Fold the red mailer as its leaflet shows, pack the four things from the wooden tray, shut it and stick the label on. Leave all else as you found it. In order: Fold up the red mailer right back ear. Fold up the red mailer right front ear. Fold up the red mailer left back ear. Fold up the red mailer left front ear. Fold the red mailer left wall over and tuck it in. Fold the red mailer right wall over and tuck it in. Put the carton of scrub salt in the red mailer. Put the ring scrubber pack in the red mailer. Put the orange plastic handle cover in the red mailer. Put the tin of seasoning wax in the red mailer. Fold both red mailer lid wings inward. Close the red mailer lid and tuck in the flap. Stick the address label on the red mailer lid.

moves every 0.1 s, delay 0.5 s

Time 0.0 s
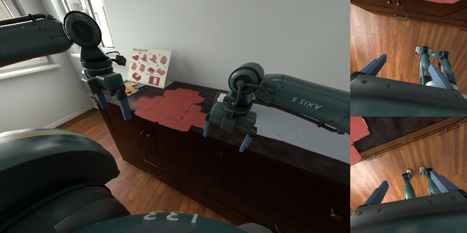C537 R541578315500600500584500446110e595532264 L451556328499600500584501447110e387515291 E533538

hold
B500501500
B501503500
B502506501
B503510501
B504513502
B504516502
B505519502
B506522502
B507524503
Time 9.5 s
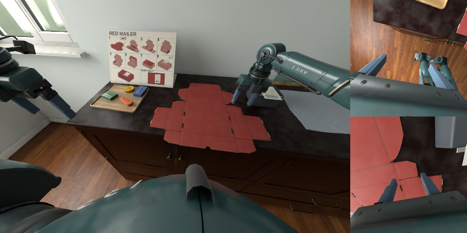C546 R578588356494600501599506486062e607538285 L414559311502599511599500483110e369520246 E509546

L525511544518512500500e504527526
Re501499500 L531507546521515501500e506525527
L536502548524519503500e509522529
L542496548527521504500
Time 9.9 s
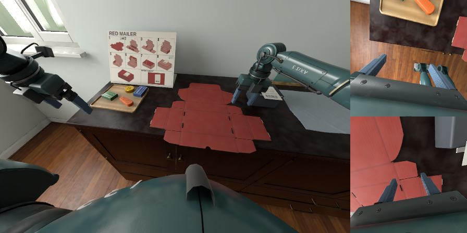C546 R578588356494600501599506486062e607538285 L418566325505596528597502476110e368531254 E509546

L548490546529523506500
L554484541531525507500e515522529
L561478535533526508500e517519529
L567471528536527509500e520519529
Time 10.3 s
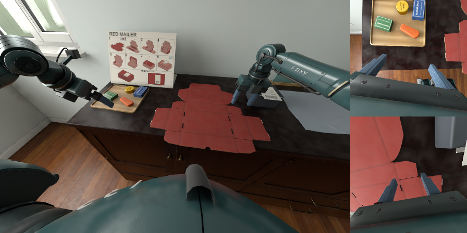C546 R578589356494600501599506486062e607538285 L431570344512585552590513458110e371542266 E509546

L573463522540528510500e524520530
L576453516545529512500e527517531
L577444508550529514500e528512531
L573441500553528516500e528506529
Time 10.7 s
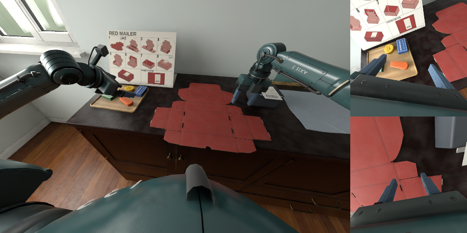C546 R578588356494600501599506486062e607538285 L449565359525563574572538443110e375549276 E509546

L569444490555525518500e527501527
L565451479556523519500
L564461469557522520500
L563473460557521520500
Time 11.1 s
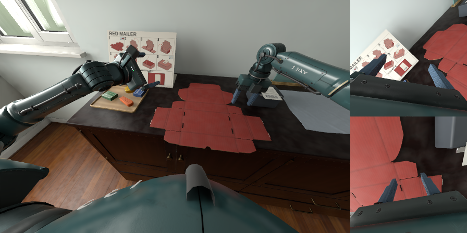C546 R578588356494600501599506486062e607538285 L483546368555516582536584460110e388558292 E509546

L561487453558521521500
L557502448557521521500
L551516447557522521500
L544529449555523520500
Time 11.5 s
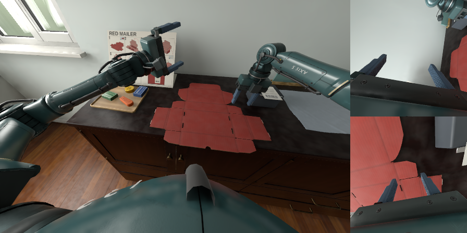C546 R578589356494600501599506486062e607538285 L508527363578482559510598518110e397558301 E509546

L535539454554523520500
L526548460551524520500
L517554469549525521500
L509557478546526521500
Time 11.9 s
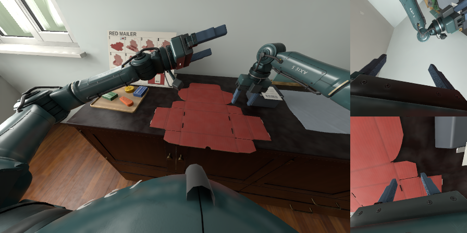C546 R578589356494600501599506486062e607538285 L535525341598481507503546589110e413552312 E509546

L500556487543525522500
L493553496539525522500
L486548504535524522500e525482504
L482542510531523522500e523484502
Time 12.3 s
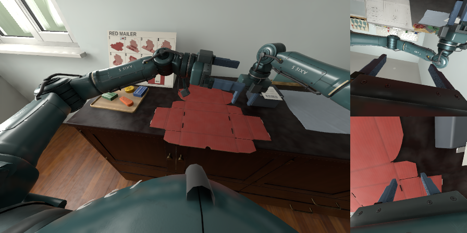C546 R578588356494600501599506486062e607538285 L547544324594519471533479592110e425545317 E509546

R500500500e500497500 L479534516528521522500e522483501
L477527519525520522500e521484500
L476520520522518521500e518485499
L477515520519515519500e516488499
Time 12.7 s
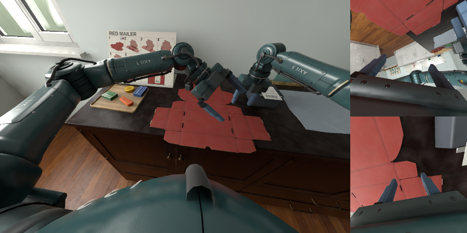C546 R578588356494600501599506486062e607538285 L545566321568564465571453552110e436537320 E509546

L479509520516513518500e516490499
L481505518513511516500
L483503515510509514500
L486500513508507511500
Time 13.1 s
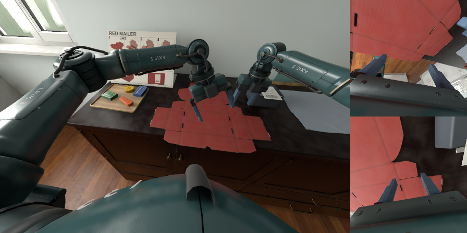C546 R578588356494600501599506486062e607537285 L536577329535591478594467512110e445531320 E509546

L490499510506505509500
L493499507505503506500e504498499
L496499504
L498500501501500501500
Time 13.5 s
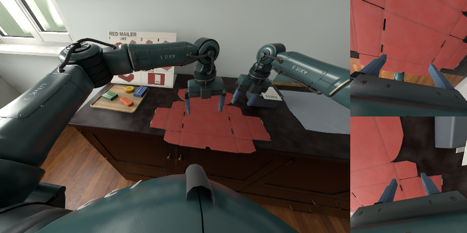C546 R578589356494600501599506486062e607537285 L528581336510599493599489491110e450527319 E509546

hold
hold
hold
R501519501 L501517502
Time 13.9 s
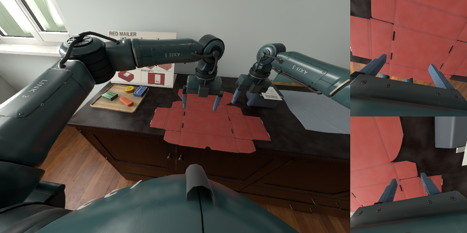C546 R578588356494600501599506486062e607537285 L524580339501600500599499485110e452525319 E509546

R502535502 L502535503
R502536502 L502545503
R500522501 L502541502
R499509500 L501530500
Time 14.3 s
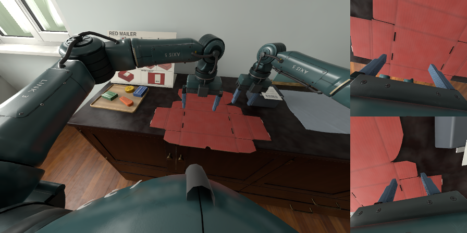C546 R578588356494600501599506486062e607537285 L524580339500600500599500486110e452525319 E509546

R499503500 L500519500
L500513501
L500512501
L500511500
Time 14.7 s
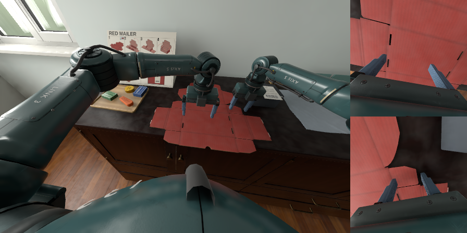C546 R579600357494600501599506486062e606543285 L525595340500600500599500486110e453533319 E509546

hold
hold
R495502501
R490501502
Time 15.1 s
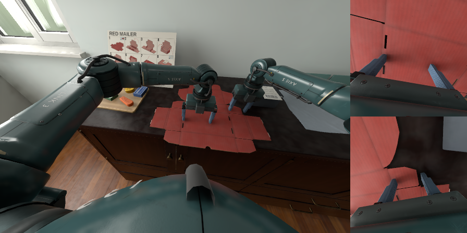C546 R579601357495600501599505486062e606543286 L525600341500600501599500486110e454536320 E509546

R491498502
R496494502
R497490501500500502500
R496488501500500503500
R495485502501500507500
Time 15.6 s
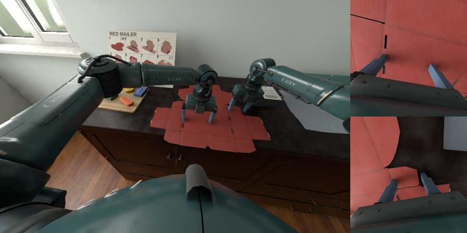C546 R578601357495600501599505486062e606543286 L525600341500600501599500486110e454536320 E509546

R493482502501500510500
R491480502502499513500
R489480502502499515500
R486481503502500516500
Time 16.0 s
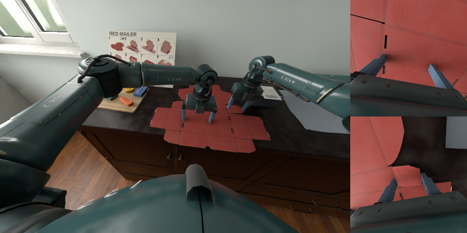C546 R576597358494600501599506486063e605542286 L525600341500600501599500486110e454536320 E509546

R483482503502500515500
R479485504502500514500
R476488504501499514500
R473493505501499513500
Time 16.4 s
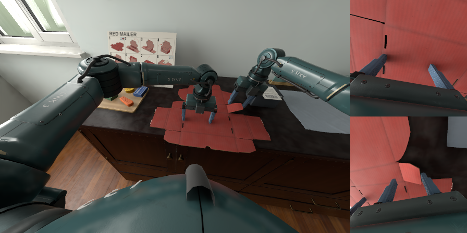C546 R574589358478597504597522486063e608541284 L525600341500600501599500486110e454536320 E509546

R472499505501500511500
R472509505501500508500
R474519505500500505500
R480526504500500502500
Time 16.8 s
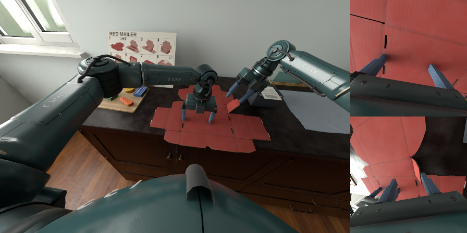C546 R567582359460591507590541487062e608541284 L525600341500600501599500486110e454536320 E509546

R487526503500500499500
R492527502499500497500
R495525502499500496500
R498517502
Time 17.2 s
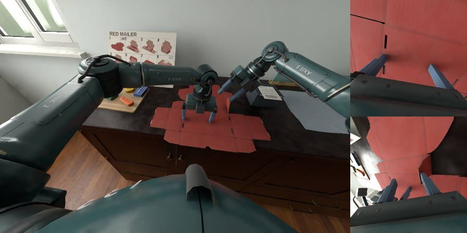C546 R555584361450586508585551488062e606545286 L525600341500600501599500486110e454536320 E509546

R503506500499500497500
R515492493498500491500
R529481483497500483500
R535481471497501479500
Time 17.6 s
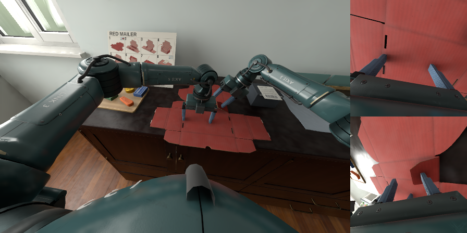C546 R551593361452587507587549488062e604548287 L525600341500600501599500486110e454536320 E509546

R533493459497501479500
R529501452497500483500e529488473
R524503449498500488500e529491470
R519504447498500492500e529495465
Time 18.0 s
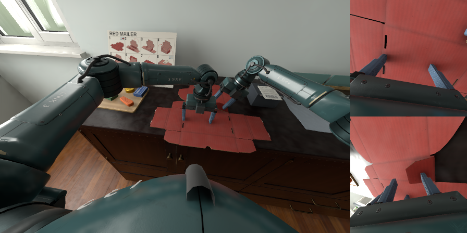C546 R557591358465593505593536487062e605545286 L525600341500600501599500486110e454536320 E509546

R514504446498500494500
R508504446
R503507447
R500517458
